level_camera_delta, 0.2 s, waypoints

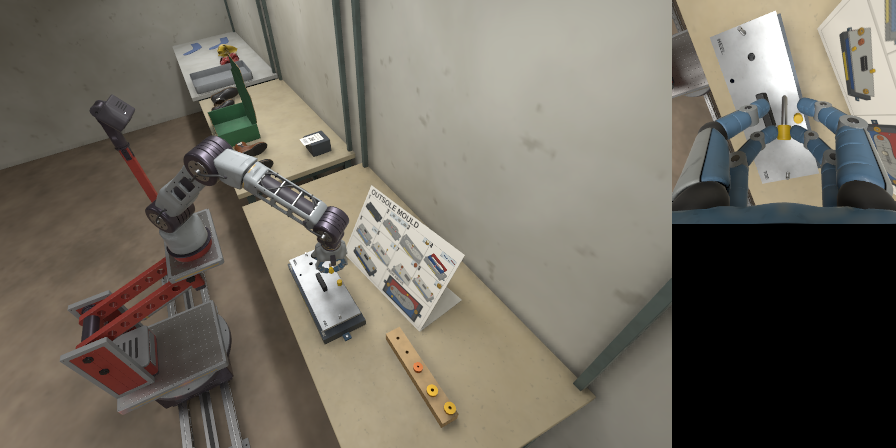R -116 877 718, -13 96 26, 98 9 17, 30, tips 18 -23 146, 18 23 146, -18 14 147, -18 -14 148. Base. Camera 1035, -8 69 72, 99 11 0

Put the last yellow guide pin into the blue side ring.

R490500503505538506501t500500500i500500500m500488495r500512496 B500500500
